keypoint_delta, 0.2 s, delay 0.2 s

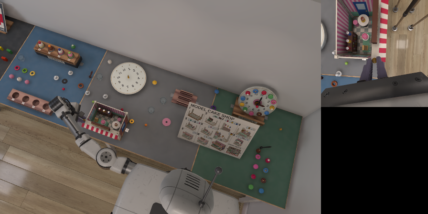R -382 1477 477, 34 94 -4, -10 0 -100, 13. Base. Camera 1643, 3 94 35, 100 -3 0

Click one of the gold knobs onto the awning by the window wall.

R500508500499500488501500513 B500500500
